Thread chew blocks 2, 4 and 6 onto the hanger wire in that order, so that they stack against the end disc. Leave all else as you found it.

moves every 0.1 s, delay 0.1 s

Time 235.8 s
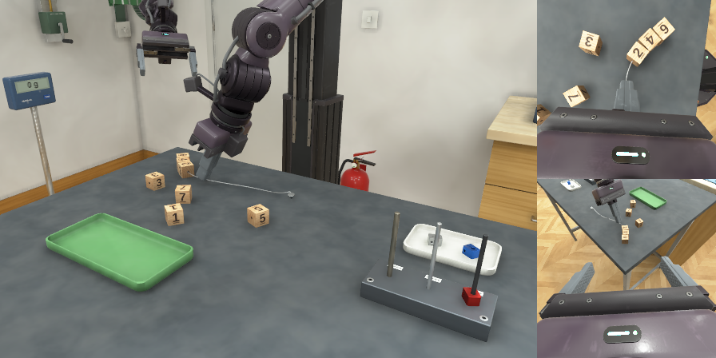C523 R441542515522552418406490468110e406475639 L469579445460588525553500585000e548469459

L492499509500513500500
L493499510500513499500
L493499510500513500500
L494499510500512500500
L496499509500509500500
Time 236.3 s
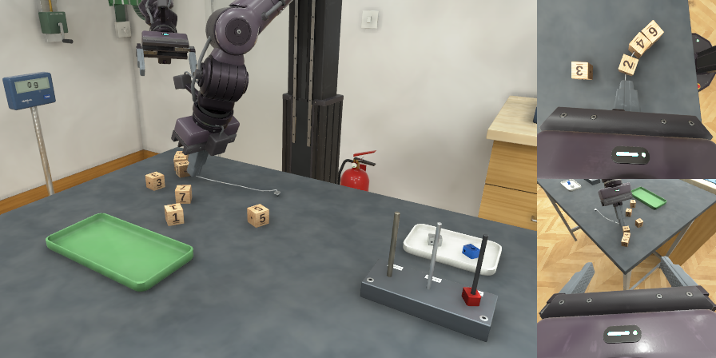C523 R441542515522552418406490468110e406475640 L464579450468588534573500569000e537468460

L497498506500507500500
hold
hold
L502500501
hold
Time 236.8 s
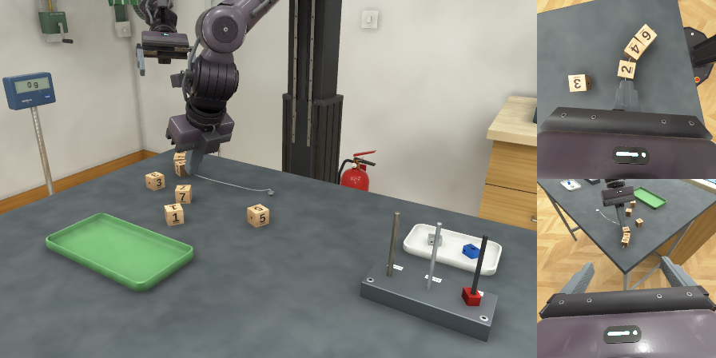C523 R441542516522552418406491468110e406475640 L462578452471588537578500563000e533468461

hold
hold
L500499503500502500500
L500499505500504500500
L499499508499506500500
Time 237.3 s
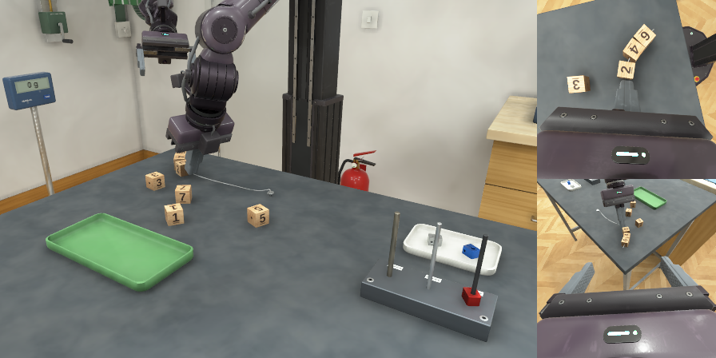C523 R441542516522552418406490468110e406475640 L462578453471588538579500561000e532468461

L499499510499507500500
L499499509500506500500
L500499506500504500500
L500499504
L501499502500501500500
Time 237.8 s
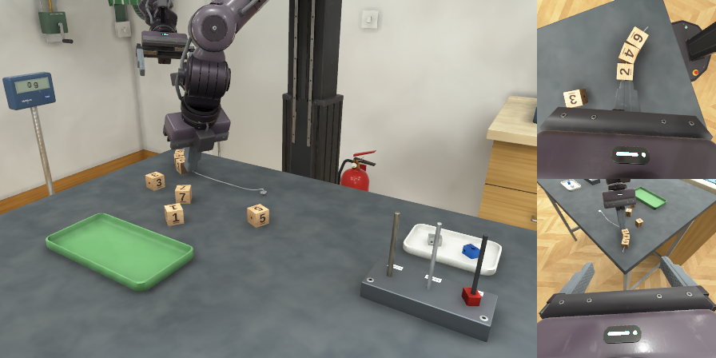C523 R441542516522552418406491468110e406475640 L461578456475588540585500553000e529467461

hold
hold
hold
L501499501500500501514
hold
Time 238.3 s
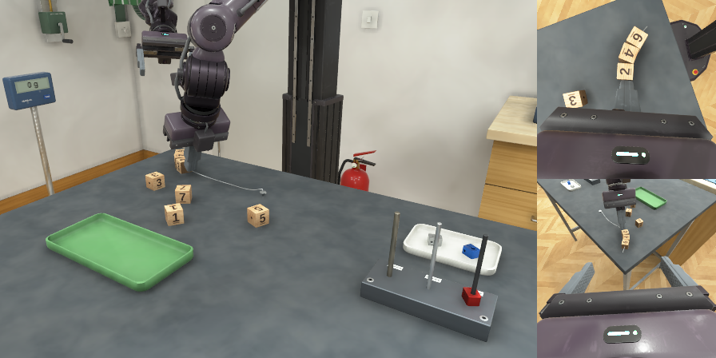C523 R441542516522552418406491468110e406475640 L461578457476588540585500552000e529467461

hold
hold
hold
L501494500
L501488500
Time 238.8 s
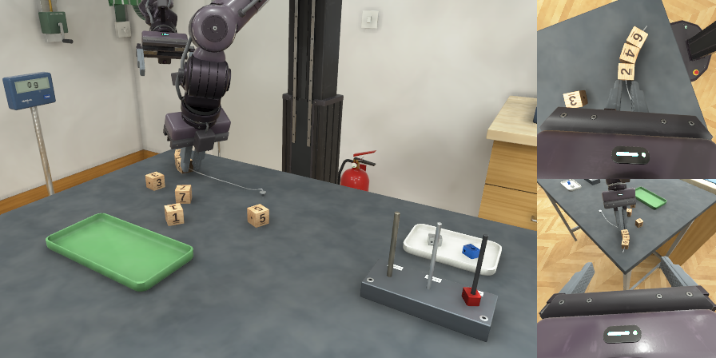C523 R441542516522552418406491468110e406475640 L461578457475588540585500552014e530467461

L501483503498502500500
L501482508495504501500
L498487517489508502500
L496495526484512503500
L494500530482515503500
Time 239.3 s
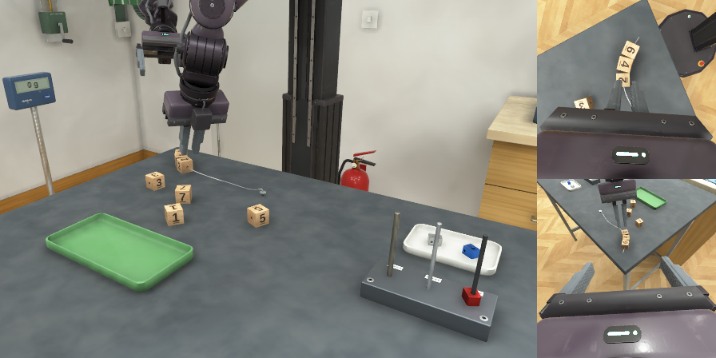C523 R441542515522552418406490468110e406475640 L460571462476592531590508544014e534460458

L493501530481515504500
L493501531481515504500
L493500530481515503500
L495500524485512503500
L497499516490508502500
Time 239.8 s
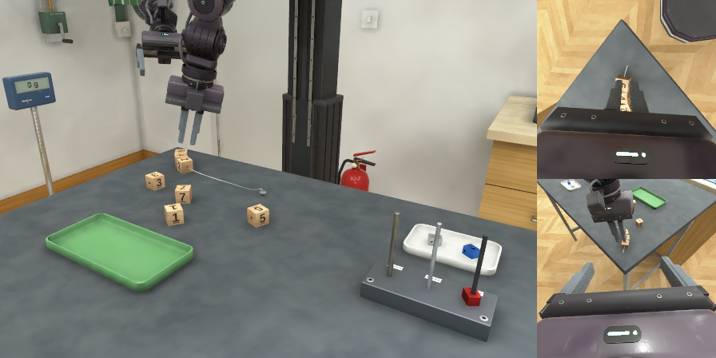C523 R441542516522552418406491468110e406475640 L456572478476597504597524511014e530456459

L499499508495504501500
hold
hold
hold
hold
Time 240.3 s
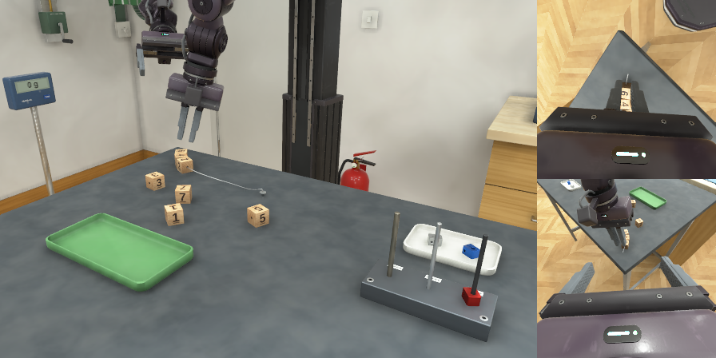C523 R441542516522552418406491468110e406475639 L455572481474597499597526504014e527456459

L502500500
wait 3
L499506500
L498512500
L498515501
L498515501
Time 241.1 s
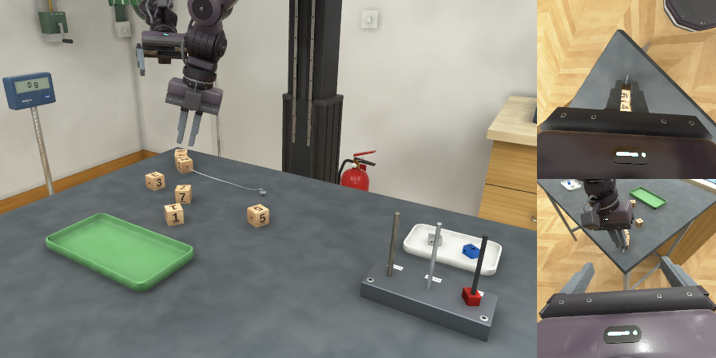C523 R441542516522552418406491468110e406475639 L455575481474597499597526504014e526458460

L498512500
L499508501
hold
L502501500
L502500500500500500486
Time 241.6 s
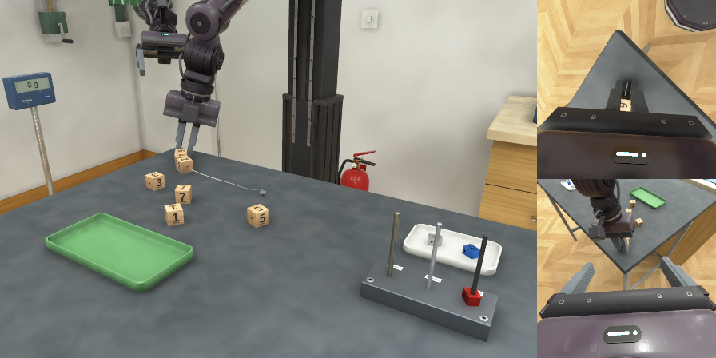C523 R441542516522552418406491468110e406475639 L453580481474597499597526504014e523462462

hold
hold
hold
hold
hold
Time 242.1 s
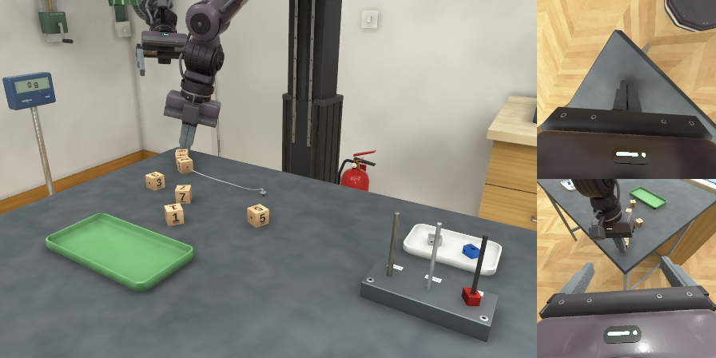C523 R441542516522552418406491468110e406475639 L453581481474597499597526504000e523462462

hold
hold
L501494501
L501487502502499501500
L501480503503498501500
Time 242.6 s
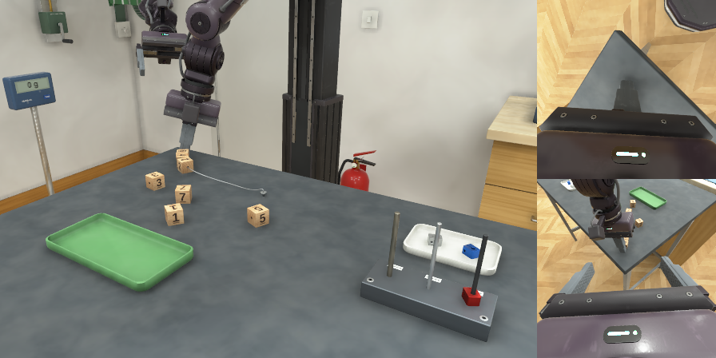C523 R441542516522552418406491468110e406475639 L453580481474597499597526504000e524461462

L501475504504498500500
L501472505506498500500
L501471503507498501500
L501467501510496502500
L501463499513494502500
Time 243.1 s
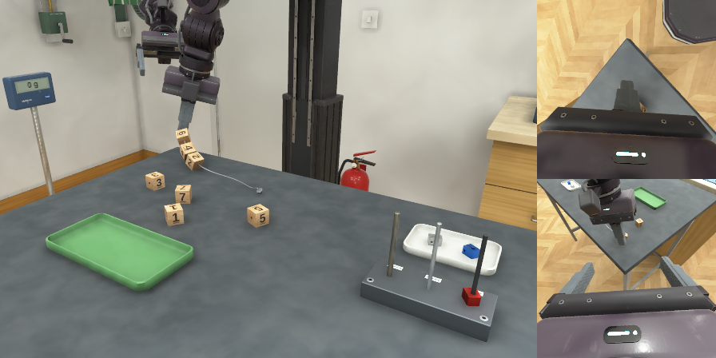C523 R441542516522552418406491468110e406475639 L453566483473596507596526510000e529454458

L501460497515493503500
L502459496516492503500
L502459493519491503500
L502458489521490504500
L503458486522489505500
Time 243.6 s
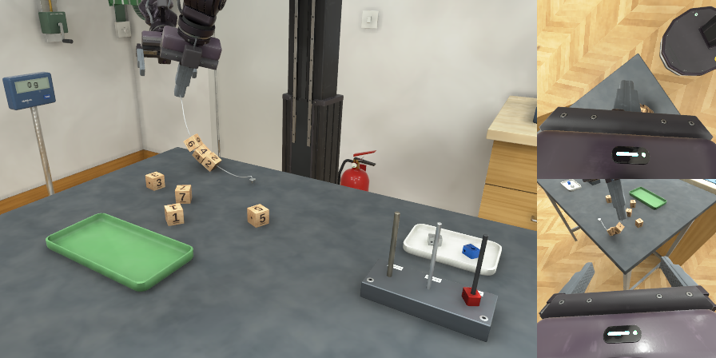C523 R441542516522552418406491468110e406475639 L453547481466590527592526529000e544448455

L504458484523489505500
L509461482522489505500
L515464480520489505500
L521467479519488505500
L524469477518488505500
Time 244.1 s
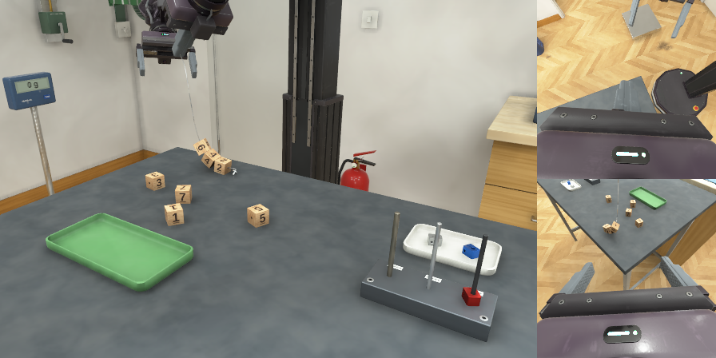C523 R441542515522552418406491468110e406475639 L457523471449567553580514559000e563447456

L526471476517489506500
L527473475515489506500
L529480475512491504500
L532487476508493503500
L534493476504495503500
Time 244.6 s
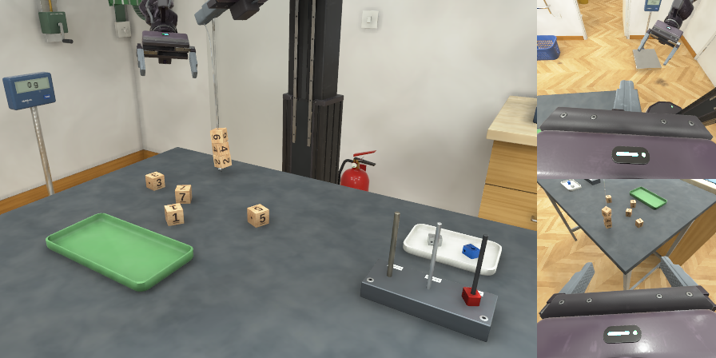C523 R441542515522552418406490468110e406475639 L472508457432545557565501576000e581449462

L536496477502496503500
L536497476502496503500
L536497476502497502500
L535497477502497502500
L532497478501497502500
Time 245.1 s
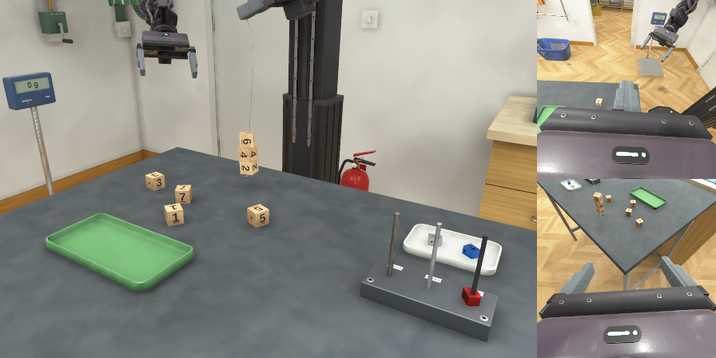C523 R441542515522552418406490468110e406475639 L491505443425538553558500582000e591448467

L528498482501497501500
L523498486501498501500
L520499487500498501500
L518499489500498501500
L514499492
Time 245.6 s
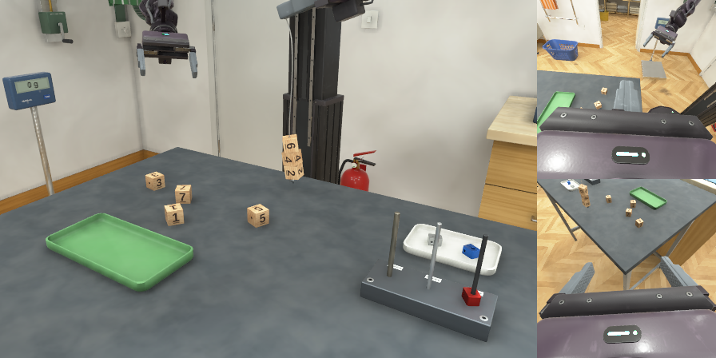C523 R441542515522552418406490468110e406475639 L505505433421535550553500584000e593446468

L510499495
L505499498500500500500
hold
hold
hold
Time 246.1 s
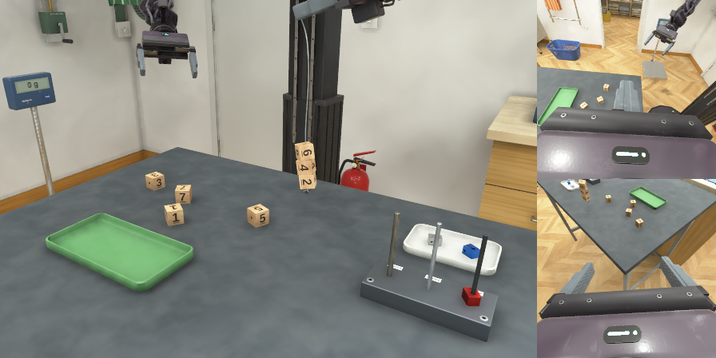C523 R441542515522553418406490468110e406475639 L511505429420534549552500585000e592446468

hold
hold
L499499503
hold
hold
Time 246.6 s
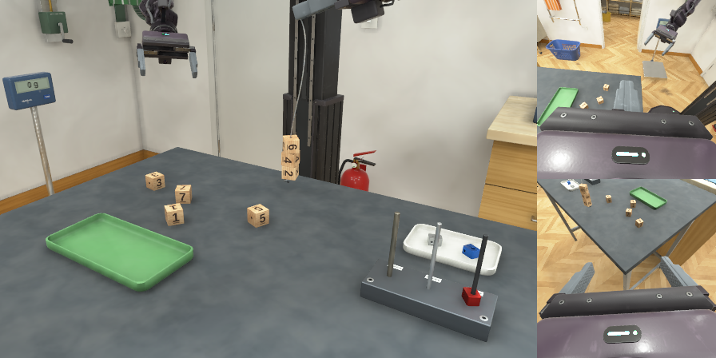C523 R441542515522553418406490468110e406475639 L511505429420534549552500585000e592446468

hold
hold
hold
hold
hold
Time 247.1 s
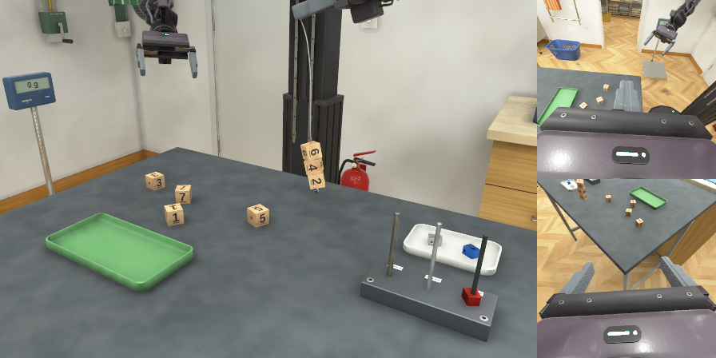C523 R441542515522553418406490468110e406475639 L511505429420534549552500585000e592446468

L499498502
hold
L500499502
hold
hold
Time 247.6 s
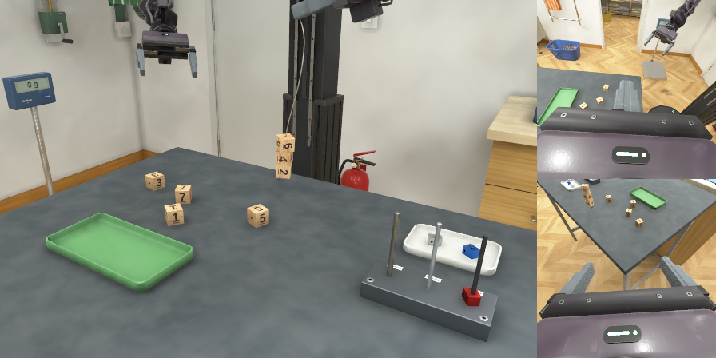C523 R441542515522552418406490468110e406475639 L511505429420534549552500585000e592446468

hold
hold
hold
hold
hold
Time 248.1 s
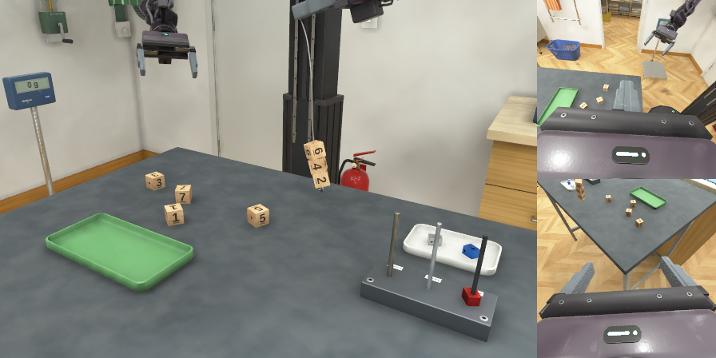C523 R441542515522552418406490468110e406475639 L511505429420534549552500585000e592446468

hold
hold
hold
hold
hold
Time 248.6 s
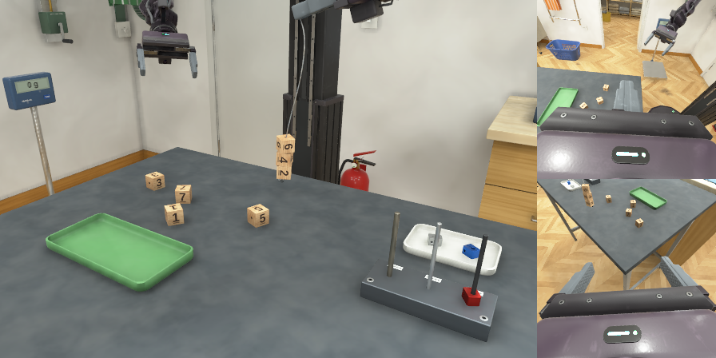C523 R441542515522552418406490468110e406475639 L511505429420534549552500585000e592446468

hold
hold
hold
hold
hold
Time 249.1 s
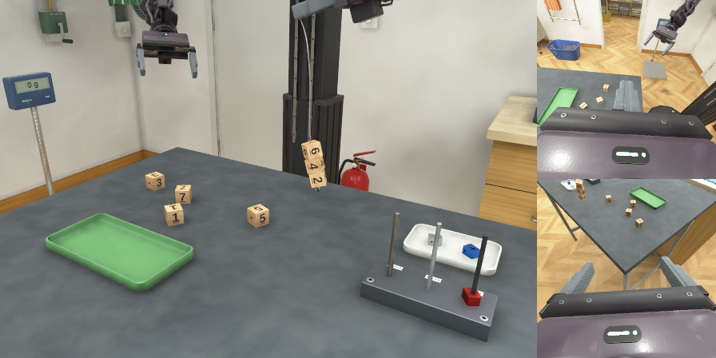C523 R441542515522552418406490468110e406475639 L511505429420534549552500585000e592446468

hold
hold
hold
hold
hold
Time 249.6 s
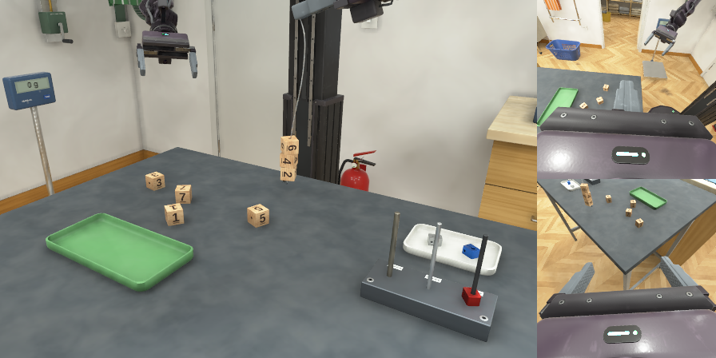C523 R441542515522552418406490468110e406475639 L511505429420534549552500585000e592446468

hold
hold
hold
hold
L496504504499500498500
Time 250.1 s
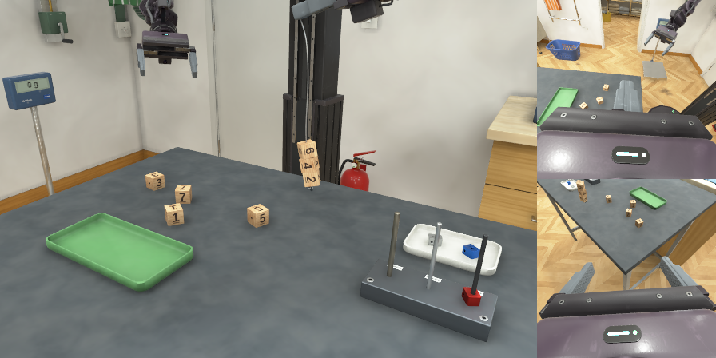C523 R441542515522552418406490468110e406475639 L511505429420534549552500585000e592446468

L491511507498500496500
L486518511496500493500
L482523513494500491500
L478526515494500491500
L475526517494499491500
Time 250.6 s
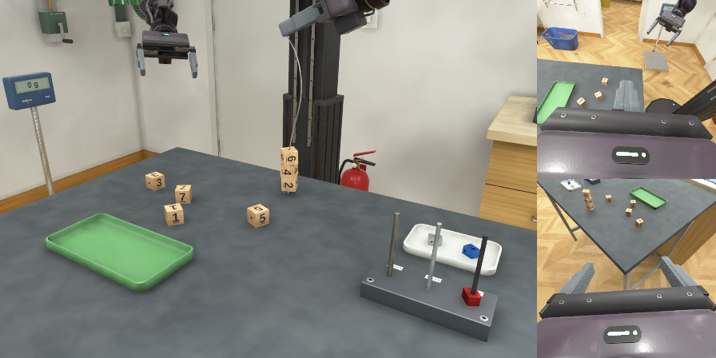C523 R441542515522553418406490468110e406475639 L505513433424545547552500585000e592447468

L473526518495499492500
L471525519495500493500
L470526520495500493500
L469526520495500493500
L470526520495500493500e478506489
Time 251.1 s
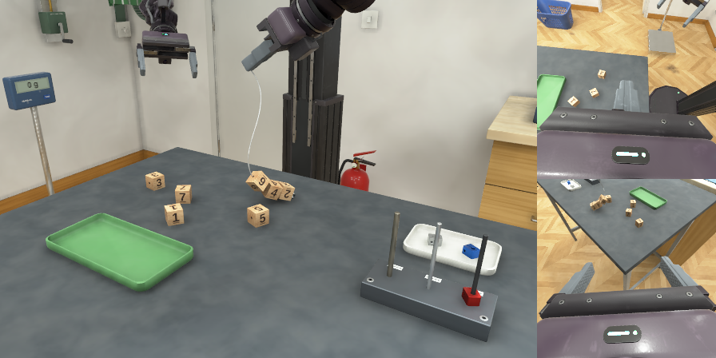C523 R441542515522553418406490468110e406475639 L490528442432560542552500585000e587450465

L471526520495499493500e477505490
L472527519495499492500
L475529518495500492500
L478530515495500492500
L479531514495500492500
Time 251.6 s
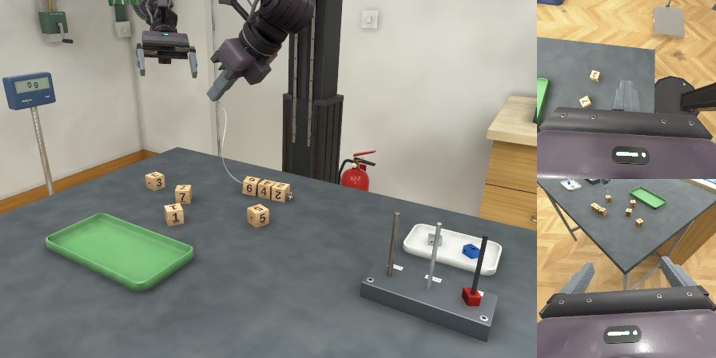C523 R441542515522552418406490468110e406475639 L474543452441572536552500585000e574454459

L480532513494500492500
L481532513494500492500
L482531513495499492500
L483529512495499492500
L486525510495500493500
